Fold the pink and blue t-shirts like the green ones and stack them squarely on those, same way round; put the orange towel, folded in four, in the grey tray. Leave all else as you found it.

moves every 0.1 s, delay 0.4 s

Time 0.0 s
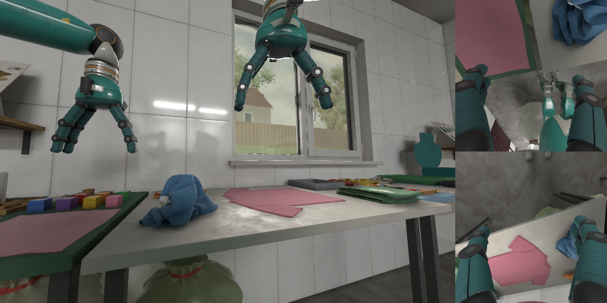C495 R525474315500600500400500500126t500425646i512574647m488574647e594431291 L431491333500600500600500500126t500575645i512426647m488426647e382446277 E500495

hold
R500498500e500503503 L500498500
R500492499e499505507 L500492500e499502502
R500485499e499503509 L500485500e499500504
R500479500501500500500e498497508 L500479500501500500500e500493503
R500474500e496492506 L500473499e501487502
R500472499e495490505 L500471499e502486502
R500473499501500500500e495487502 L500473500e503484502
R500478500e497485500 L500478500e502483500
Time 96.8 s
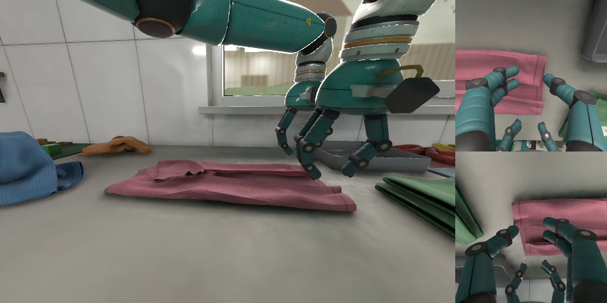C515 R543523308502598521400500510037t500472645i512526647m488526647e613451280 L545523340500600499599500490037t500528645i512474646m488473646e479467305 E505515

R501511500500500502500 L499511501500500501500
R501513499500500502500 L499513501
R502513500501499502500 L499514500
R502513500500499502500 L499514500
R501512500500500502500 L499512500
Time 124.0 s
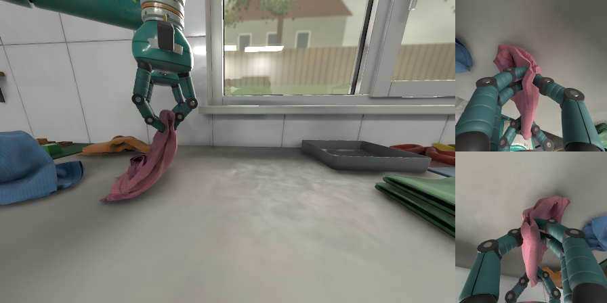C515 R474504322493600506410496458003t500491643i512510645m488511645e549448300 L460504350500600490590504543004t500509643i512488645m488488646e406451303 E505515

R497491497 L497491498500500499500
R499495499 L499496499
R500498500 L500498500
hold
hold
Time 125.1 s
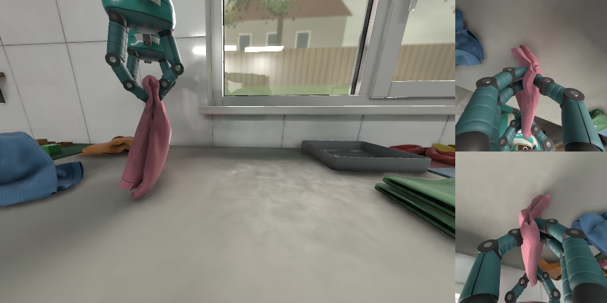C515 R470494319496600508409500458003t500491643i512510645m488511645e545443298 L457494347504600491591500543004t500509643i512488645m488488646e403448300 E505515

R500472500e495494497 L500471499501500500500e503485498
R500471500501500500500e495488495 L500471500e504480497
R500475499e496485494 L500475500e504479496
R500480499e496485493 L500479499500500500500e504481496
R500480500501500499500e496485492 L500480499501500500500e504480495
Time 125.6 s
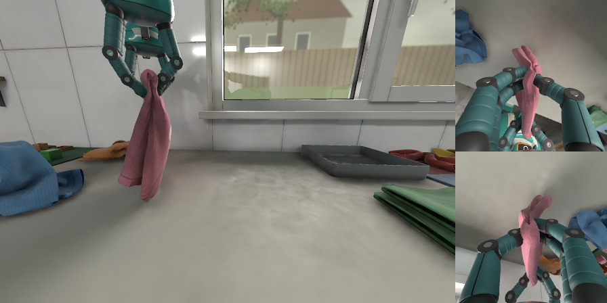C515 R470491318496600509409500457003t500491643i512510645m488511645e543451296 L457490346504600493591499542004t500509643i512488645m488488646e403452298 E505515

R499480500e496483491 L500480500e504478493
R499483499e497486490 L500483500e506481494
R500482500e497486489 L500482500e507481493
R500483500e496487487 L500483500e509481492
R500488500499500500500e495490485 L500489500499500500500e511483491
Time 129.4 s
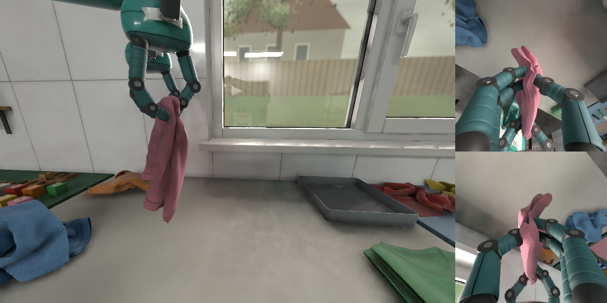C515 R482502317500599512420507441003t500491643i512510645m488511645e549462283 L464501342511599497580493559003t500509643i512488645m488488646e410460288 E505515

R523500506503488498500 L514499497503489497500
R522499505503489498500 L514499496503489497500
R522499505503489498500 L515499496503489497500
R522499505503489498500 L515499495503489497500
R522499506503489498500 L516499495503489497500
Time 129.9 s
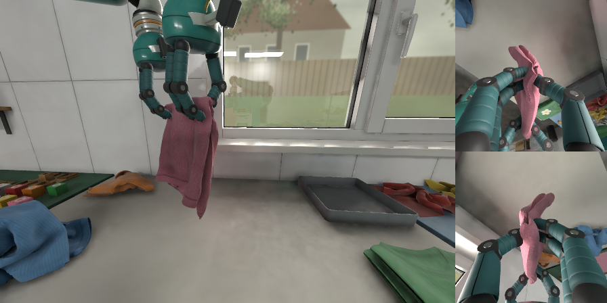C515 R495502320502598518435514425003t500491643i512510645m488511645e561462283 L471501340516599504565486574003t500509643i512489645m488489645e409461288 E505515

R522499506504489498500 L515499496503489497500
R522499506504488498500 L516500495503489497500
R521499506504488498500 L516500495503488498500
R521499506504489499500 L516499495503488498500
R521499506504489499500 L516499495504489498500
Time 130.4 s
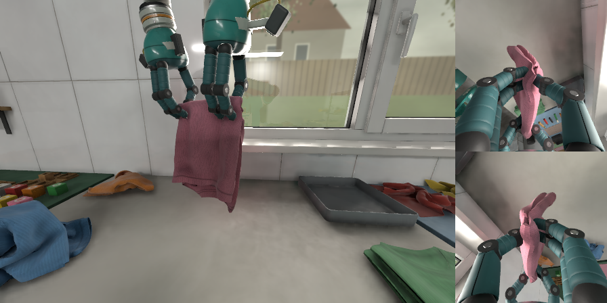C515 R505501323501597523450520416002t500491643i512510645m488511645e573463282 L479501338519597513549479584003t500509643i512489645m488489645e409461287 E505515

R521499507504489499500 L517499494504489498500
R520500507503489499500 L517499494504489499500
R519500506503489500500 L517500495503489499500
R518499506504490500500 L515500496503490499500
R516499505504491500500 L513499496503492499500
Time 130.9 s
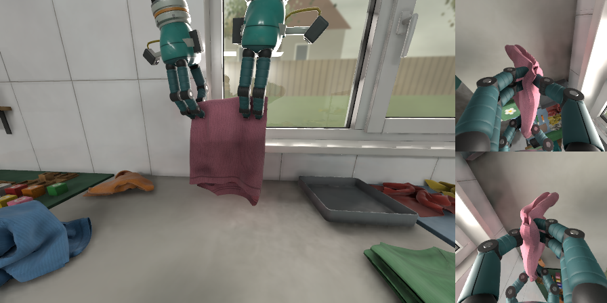C515 R518501327497595531472529408002t500491643i512510645m488511645e585464279 L489501336519595524527471592002t500508643i512489645m488489645e412460288 E505515

R511499503502493499500 L510499496502494499500
R507500502501496499500 L505500498501496499500
Re504497498 L502500500
hold
hold
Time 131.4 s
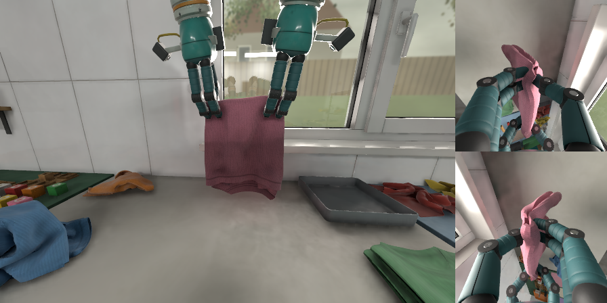C515 R526501329492593535488534407002t500491643i512510645m488511645e594465275 L496501334516593532512466593002t500508643i512489645m488489645e417458290 E505515

hold
hold
hold
hold
B499498500
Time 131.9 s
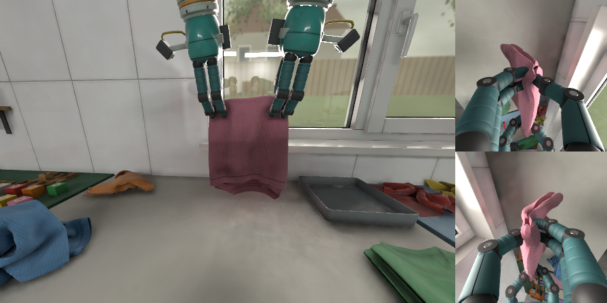C515 R528500330492593535490534407002t500491643i512510645m488511645e595464275 L497500333516593533510466593002t500508643i512489645m488489645e417458290 E505515

B498495500
B496491500
B495487500
L501500499 B494483500
B492480499
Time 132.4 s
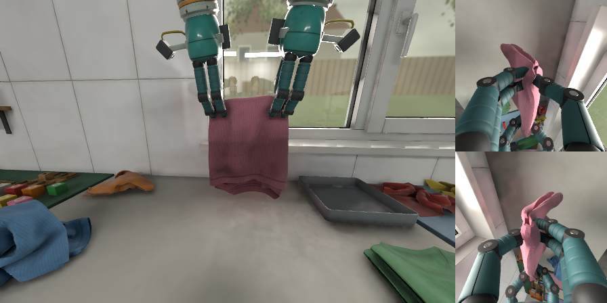C515 R528500330492593535490534407002t500491643i512510645m488511645e596464275 L497500333516593532510466593002t500508643i512489645m488489645e418458290 E505515

B491477499
B490474500
B489471500
B488469499
B487467499
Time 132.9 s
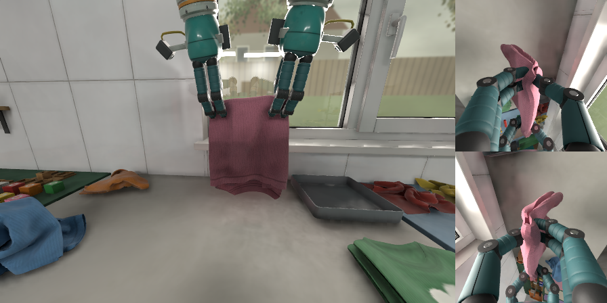C515 R528500330492593535490534407002t500491643i512510645m488511645e596464275 L497501333516593532510466593002t500508643i512489645m488489645e418458290 E505515

B487465499
B486463500
B486462500
B485462499
B485462499
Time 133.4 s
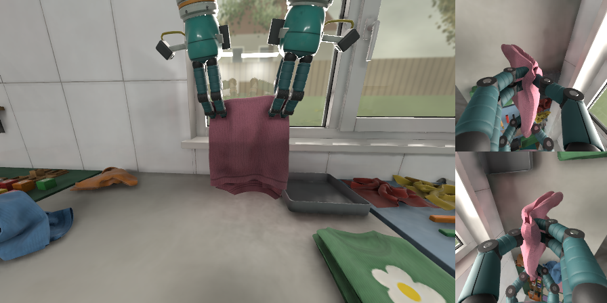C515 R527500330492593535490534407002t500491643i512510645m488511645e597464274 L497500333516593532510466593002t500508643i512489645m488489645e419458289 E505515

B485461499
B485462499
B486463499
B486464500
B487465500
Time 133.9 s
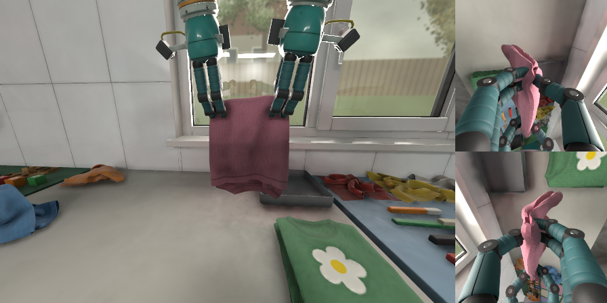C515 R528500330492593535490534407002t500491643i512510645m488511645e595464275 L497500333516593532510466593002t500508643i512489645m488489645e417458290 E505515

B487467499
B488469499
B489472500
B491475500
R499500501 B492478500
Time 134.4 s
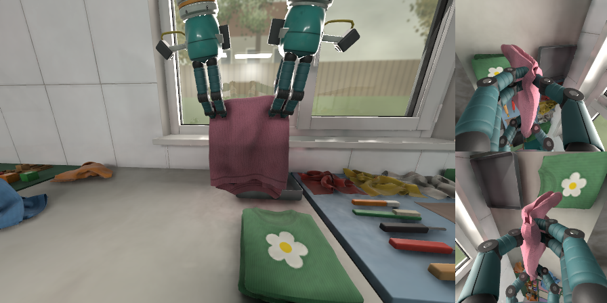C515 R528500330492593535490534407002t500491643i512510645m488511645e595464275 L497500333516593532510466593002t500508643i512489645m488489645e417458290 E505515

B493481499
B494485499
B495489500
B497492500
B498496500
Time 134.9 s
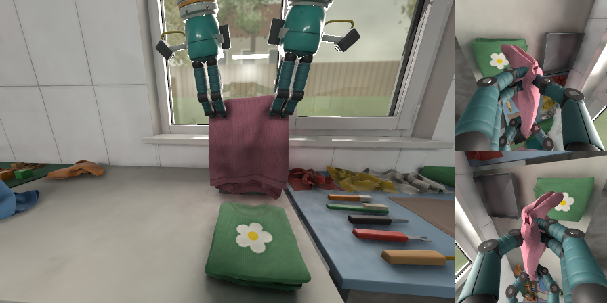C515 R528500330492593535490534407002t500491643i512510645m488511645e596465274 L497500333516593532510466593002t500508643i512489645m488489645e418458290 E505515

hold
hold
hold
hold
hold
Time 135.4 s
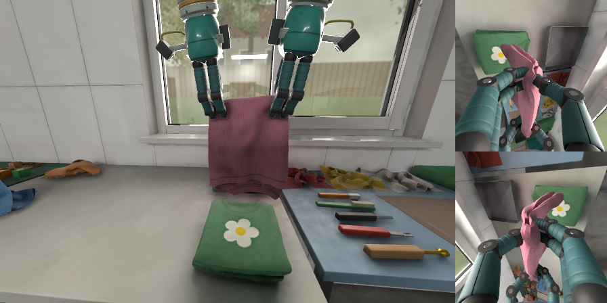C515 R528500330492593535490534407002t500491643i512510645m488511645e595465275 L497500333516593532510466593002t500508643i512489645m488489645e417458290 E505515

hold
hold
hold
hold
hold
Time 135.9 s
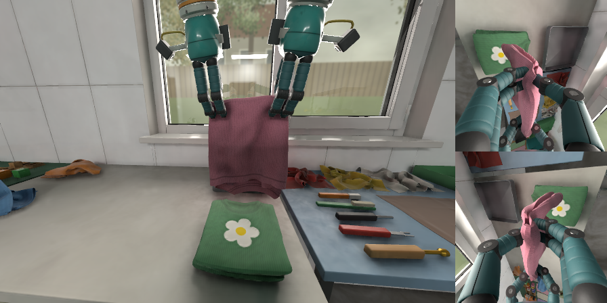C515 R528500330492593535490534407002t500491643i512510645m488511645e595464275 L497500333516593532510466593002t500508643i512489645m488489645e417458290 E505515

hold
hold
hold
hold
hold
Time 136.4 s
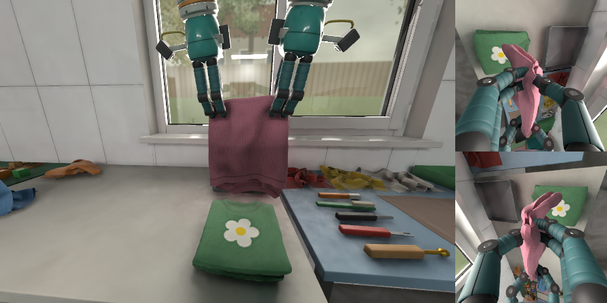C515 R528500330492593535490534407002t500491643i512510645m488511645e595464275 L497500333516593532510466593002t500508643i512489645m488489645e417458290 E505515

hold
hold
hold
hold
hold
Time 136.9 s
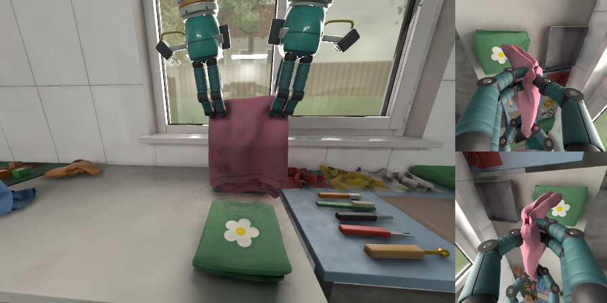C515 R528500330492593535490534407002t500491643i512510645m488511645e595464275 L497500333516593532510466593002t500508643i512489645m488489645e417458290 E505515

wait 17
R500500502 L500500502
R500501504 L500501504
R500503507499500500500 L500503507499500500500
R500504510 L500504510
R500504513499500500500 L500504513499500500500
R500505515499499500500 L500504515499499500500
R500505516499499501500 L501505515498499500500
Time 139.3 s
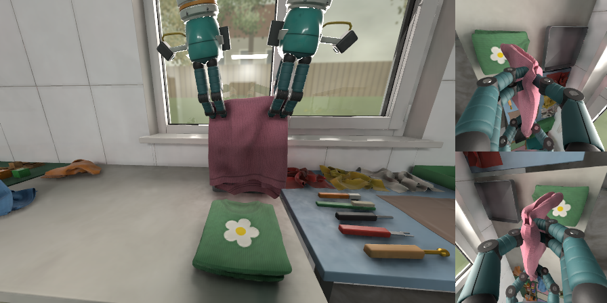C515 R528501332492594534490533406002t500491643i512510645m488511645e595465275 L497501336516594532510467594002t500508643i512489645m488489645e418459291 E505515

R501505516498500501500 L501505515
R501505516 L500505515499500500500
R500505516499500500500 L500505515499500500500
R500505515499500500500 L501505515499500500500
R501505515499500500500 L501504516499500500500
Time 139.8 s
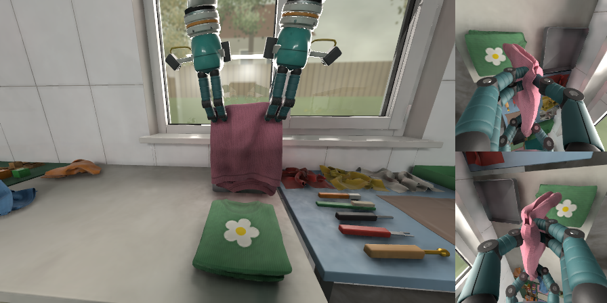C515 R528504340491595531490530405002t500491643i512510645m488511645e590466277 L497504344515594529509469595002t500508643i512489645m488489645e422461292 E505515

R500505516499499500500 L501505516499499500500
R500505516499499500500 L500505515499499500500
R500506515499500500500 L500506514499500501500
R500508514499500500500 L500507513499500501500
R500511510499500500500 L501511510
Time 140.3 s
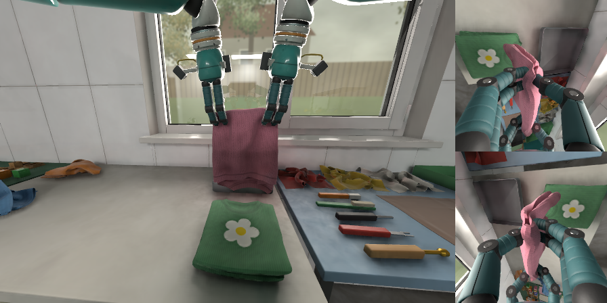C515 R528507349491595529491528404002t500491643i512510645m488511645e585468280 L497507352515595526509472596002t500508643i512489645m488489645e427462293 E505515

R501513507 L500514507
R500515504 L500515504
R500516502 L500516502
R500516498 L500516499
R500515495501500500500 L500515496501500499500
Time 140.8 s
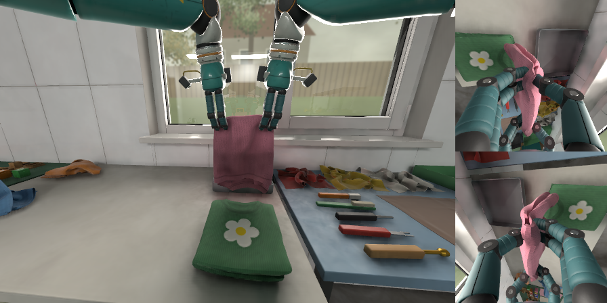C515 R528512354491596527491526404002t500491643i512510645m488511645e579470282 L497512357514596525510474596002t500508643i512489645m488489645e432465294 E505515

R500512491503500500500 L499512491503500499500
R499510487505500500500 L498510487504500500500
R498508485505500500500 L499508485505500499500
R499508485504500500500 L498508485504500499500
R499508486504500500500e514502494 L498509485504500500500
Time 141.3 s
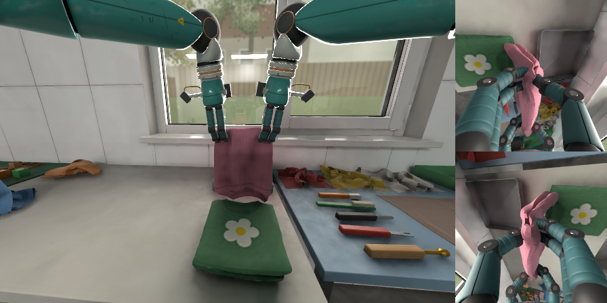C515 R528520352491595530491529405002t500491643i512510645m488511645e582475281 L497520355515595528509471595002t500508643i512489645m488489645e429469294 E505515

R499509486505500500500 L499509486504500500500
R499509486505500500500 L499509486504500499500
R498510486504500500500 L499510486505500499500
R499509487504500499500 L498510487505500499500
R499510487504500499500 L498510487504500500500
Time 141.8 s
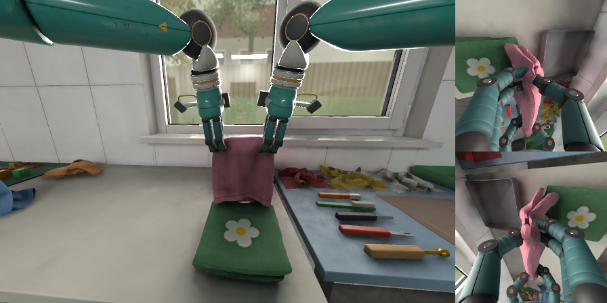C515 R528524345491592538491537408002t500491643i512510645m488511645e591477277 L496524348515592535509463593002t500508643i512489645m488489645e421471293 E505515

R499510488504500500500 L499509488504500500500
R499507489504500500500 L499507489503500500500
R499505492 L499505492502500500500
R500503496501500500500 L500503496502500500500
R500502498 L500502499
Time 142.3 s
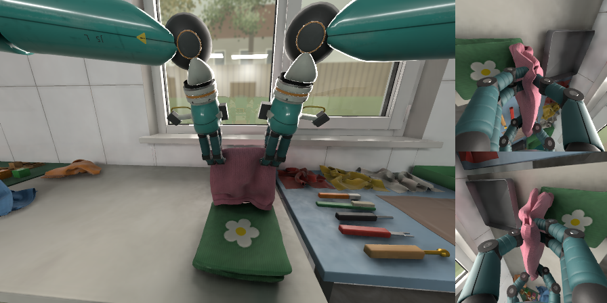C515 R527530338492589546491545411002t500491643i512510645m488511645e596481275 L496530341516589543509455589002t500508643i512489645m488489645e416474291 E505515

hold
hold
hold
hold
hold
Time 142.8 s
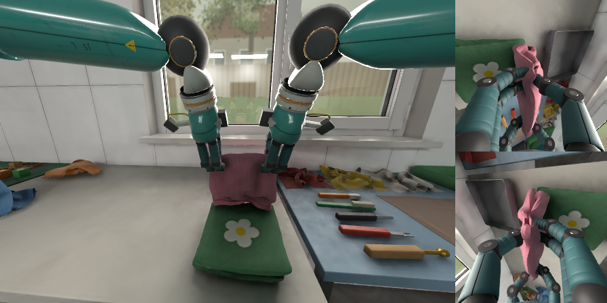C515 R527531336492588547491547412002t500491643i512510645m488511645e597482274 L496531339516588545509453588002t500509643i512489645m488489645e414475291 E505515

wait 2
R500499499501500500500 L500500498
R500500497 L500500496
R500500494501500499500 L499500494501499499500
R500500491502500499500 L499500491502500499500
R499500489503500500500 L499501489503500500500
R499501487503500500500 L499501487503500500500
R499502486502500500500 L499502487503500500500
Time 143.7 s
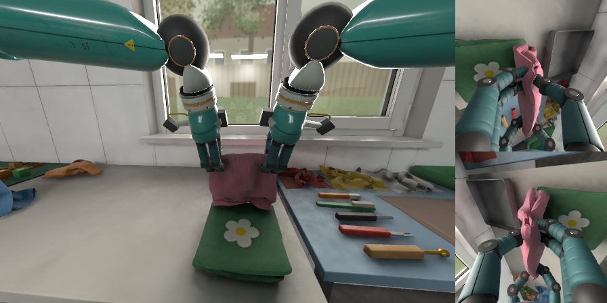C515 R526531335492587548491547412002t500491643i512510645m488511645e597482274 L496531338516588545509453588002t500509643i512489645m488489645e414475291 E505515

R499503487502500500500 L498502487
R499504488502500500500 L498504487502500499500e496499499
R499504488502500500500 L499504488502500499500
R499505487502500499500 L499505488502500500500
R499505488502500499500 L499505488502500500500
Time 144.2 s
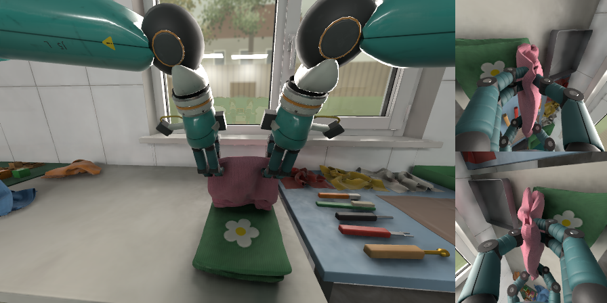C515 R526532329493585552492551415002t500491643i512510645m488511645e600483272 L495532332517585550508448585002t500509643i512489645m488490645e411476290 E505515

R499506489502500500500 L499505489502500500500
R499505491 L499504491
R499503494 L500503493501500500500
R499502496 L500503496
L500502498
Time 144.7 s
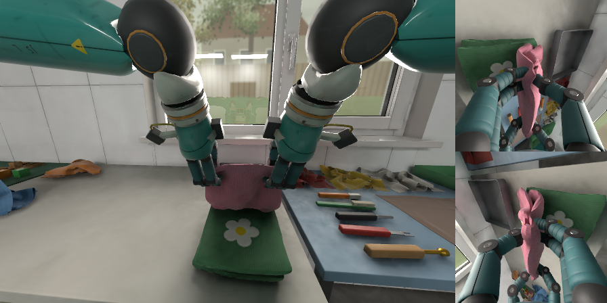C515 R525534322493583555492555417002t500491643i512510645m488511645e601485271 L494534325517583553508445583002t500509643i512489645m488490645e410477289 E505515

R500500500501500500500
hold
hold
hold
hold
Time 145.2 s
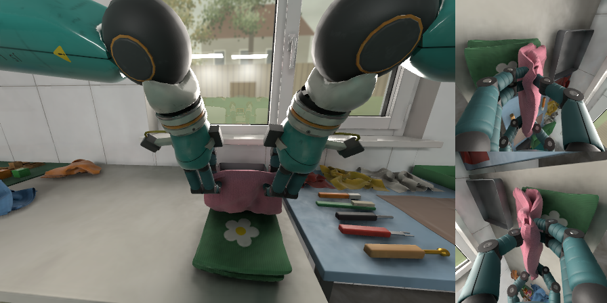C515 R525535320493583556492556417002t500491643i512510645m488510645e601486271 L494535323517582554508444583002t500509643i512489645m488490645e409478289 E505515

R500501499 L500501499
R500502497 L500502498501500500500
R500505495501500500500 L499505496
R500507494 L499507494501500500500
R499510492502500499500 L499510492502500499500
R499511491 L499511491502500499500
R499511491502500500500 L499511491502500500500
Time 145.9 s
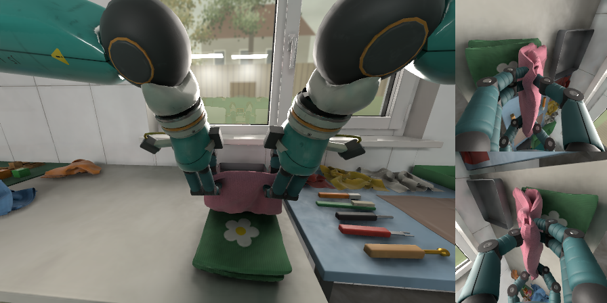C515 R525536319493582557492557418002t500491643i512510645m488510645e602487271 L494536322517582555508444582002t500509643i512489645m488490645e409479289 E505515

R499510492502500500500 L499510492503500500500
R499512492502500500500 L499512491
R499512492502500500500 L499512492502499500500
R499512492502500500500 L499512493502499500500
R500512492502500500500 L500512492502500500500e501507499
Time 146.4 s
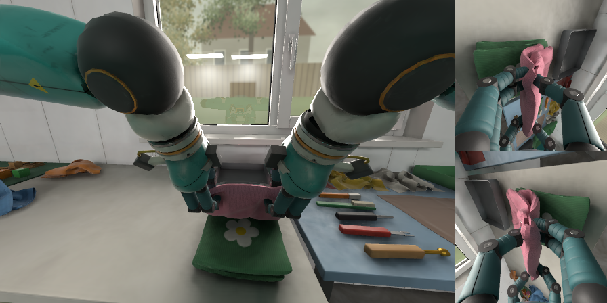C515 R524542314494580560492559420002t500491643i512510645m488510645e602491270 L493542317518580558508440580002t500509643i512489645m488490645e409484288 E505515

R500512493502500500500 L500512493502500500500e501507499
R499512493502500500500 L499512493502500499500e501509498
R499513493502500500500 L499514493502500500500
R499513494503500500500 L499513494502500500500
R500513495 L500513495502500500500
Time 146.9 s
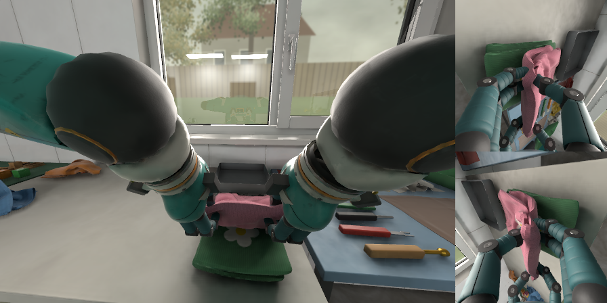C515 R524549310494578563492562422002t500491643i512509645m488510645e602497268 L493548313518578561508438578002t500509643i512489645m488490645e410489288 E505515

R499513496502500500500 L500513496502500499500
R499512497502500500500 L500512497502500499500
R500510498502500499500 L499511498502500500500
R501507499 L500507499502500500500
R500505499501500500500 L500505499
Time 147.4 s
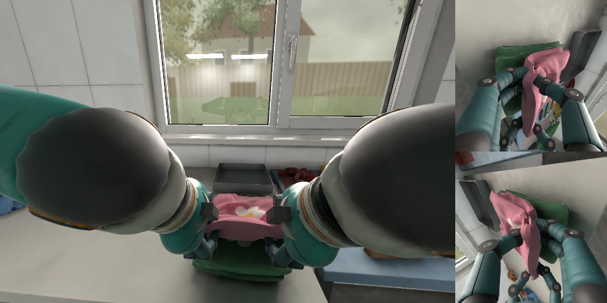C515 R523556307494575566493566425002t500491643i512509645m488510645e601502266 L493556310518575564507435575002t500509643i512489645m488490645e410495287 E505515

hold
R500501500
hold
hold
hold
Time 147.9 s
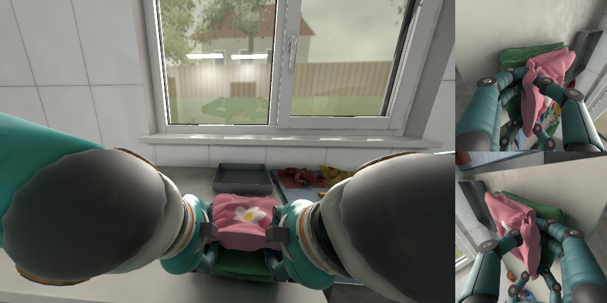C515 R524559307494574567493567426002t500491643i512509645m488510645e600505266 L493559310518574565507433574002t500509643i512489645m488490645e410498286 E505515

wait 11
R500500499 L500500499
R499500498499500500500 L500500498499500500500
R499501497498500500500 L499501497
R499500496498500500500 L498501495498500500500
R499500494498500500500 L498501494497500500500
R498500494497500500500 L499500494497500500500
R499501495 L499500496
R499501497499500500500 L499501498499500500500
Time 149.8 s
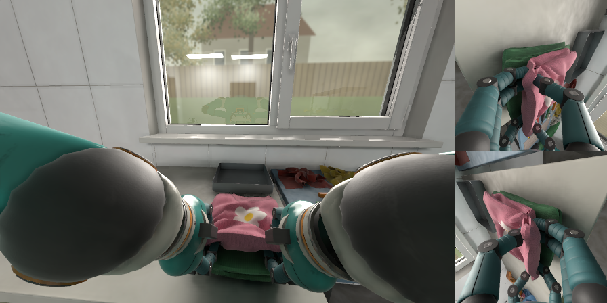C515 R523559306494575566493565425002t500491643i512509645m488510645e600505266 L492559308518575564507434575002t500509643i512489645m488490645e410498285 E505515

L500501499
R500500500
hold
hold
hold
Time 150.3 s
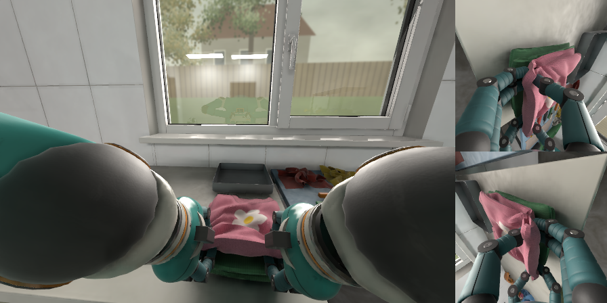C515 R523560303494577564493563423002t500491643i512509645m488510645e600505266 L492560306518577561507437577002t500509643i512489645m488490645e409498285 E505515

R500497502t500519490 L500497502i500516493
R501495504t500512494i500491496m500490495 L500495504t500488494i500510496m500510496
R501495504t500498500i500502500m500501500 L500495504t500502500i500499500m500498500e501492503
R500497502t500491502i500508502m500507501 L500496502t500509502i500494502m500493502e501493503
R500497501t500484503i500514502m500514502 L500497501t500516502i500487502m500487502e501497501
R500497501t500489502i500509501m500509501 L500497501t500511502i500491501m500491501
R500497502t500488501i500511501m500511501 L500497502t500512501i500488500m500489500
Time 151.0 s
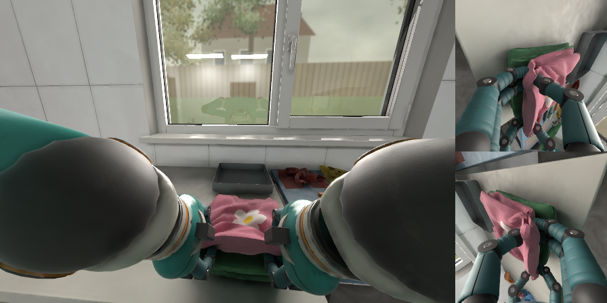C515 R523558305494577563493563423004t500490643i512511645m488511645e600504266 L492558308518577561507437577004t500510643i512489645m488489645e409496286 E505515

R500497501t500497500i500503500m500503500 L500497502t500503500i500496500m500497500
R500497501t500492500i500508500m500508500 L500497501t500508500i500492500m500492500
R500498501 L500497501
hold
R500499501
